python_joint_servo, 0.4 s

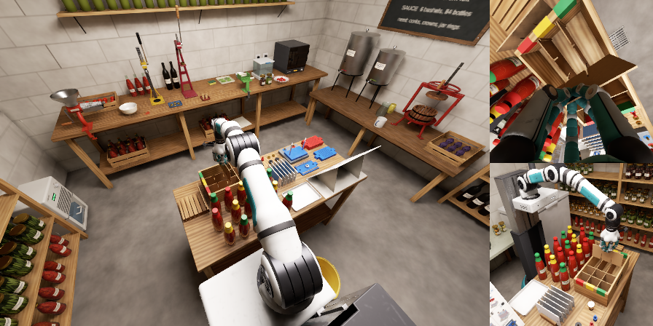R joints 9 67 49 3 70 81, 750 -96 233, -10 6 -99, -1 -100 -6, 9, tips 0 -8 145, 11 -2 147, 8 13 147, -8 13 147, -10 -2 149. Torso joints 862. Base. Camera 16 147 1010, 61 -33 -72, -47 -88 0
arm.servo_j([0.154, 1.175, 0.853, 0.044, 1.219, 1.411])
arm.gripper.move(0.009)
arm.move_thumb(0.000, -0.008, 0.145)
arm.move_index(0.011, -0.002, 0.147)
arm.move_middle(0.008, 0.013, 0.147)
arm.move_ring(-0.008, 0.013, 0.147)
arm.move_little(-0.010, -0.002, 0.149)
torso.move(0.862)
base.move(0.000, 0.000, 0.000)

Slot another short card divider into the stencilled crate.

arm.servo_j([0.151, 1.233, 0.784, 0.040, 1.237, 1.419])
arm.gripper.move(0.000)
arm.move_thumb(0.000, -0.006, 0.143)
arm.move_index(0.008, 0.001, 0.144)
arm.move_middle(0.006, 0.008, 0.144)
arm.move_ring(-0.006, 0.008, 0.143)
arm.move_little(-0.006, 0.004, 0.146)
